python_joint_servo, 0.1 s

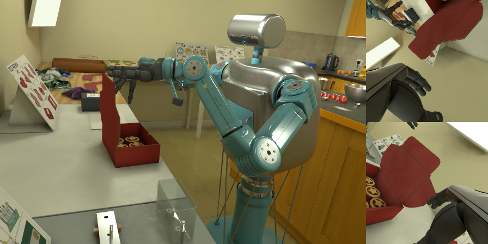R joints 57 61 -29 110 76 -50 -1, 596 -259 155, 35 25 -90, 74 52 43, 96, tips 15 -12 123, 21 105 124, 4 106 125. L joints 71 31 -28 110 45 -55 -80, 680 153 330, 100 6 0, -6 99 14, 45, tips 15 -17 124, 21 -77 125, 4 -77 125. Torso joints 189. Base. Camera 784 923 458, -36 -88 -31, -93 35 10
right.servo_j([0.989, 1.070, -0.513, 1.926, 1.327, -0.877, -0.014])
right.gripper.move(0.096)
right.move_thumb(0.015, -0.012, 0.123)
right.move_index(0.021, 0.105, 0.124)
right.move_middle(0.004, 0.106, 0.125)
left.servo_j([1.235, 0.539, -0.480, 1.913, 0.781, -0.966, -1.396])
left.gripper.move(0.045)
left.move_thumb(0.015, -0.017, 0.124)
left.move_index(0.021, -0.077, 0.125)
left.move_middle(0.004, -0.077, 0.125)
torso.move(0.189)
base.move(0.000, 0.000, 0.000)

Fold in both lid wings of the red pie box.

right.servo_j([0.980, 1.051, -0.508, 1.924, 1.256, -0.834, 0.026])
right.move_thumb(0.015, -0.007, 0.124)
right.move_index(0.021, 0.100, 0.125)
right.move_middle(0.004, 0.101, 0.125)
left.servo_j([1.251, 0.488, -0.511, 1.900, 0.722, -0.977, -1.369])
left.gripper.move(0.046)
left.move_thumb(0.015, -0.016, 0.124)
